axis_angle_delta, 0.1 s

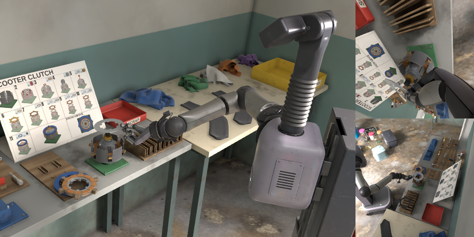R 584 -265 163, 97 -9 24, 25 12 -96, 0, tips 13 31 105, 14 41 105, 6 38 53, -8 36 47. Base. Camera 219 1015 919, 12 -88 -47, -98 -18 10

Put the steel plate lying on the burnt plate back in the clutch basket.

position: 0.3 0.2 0.0; rotation: -0.01 -0.12 0.99 0.4; thumb: 0.1 1.2 -0.4; index: 0.1 -0.7 -0.3; middle: 0.0 0.0 0.0; ring: 0.0 0.0 0.0
base: 0.0 0.0 0.0
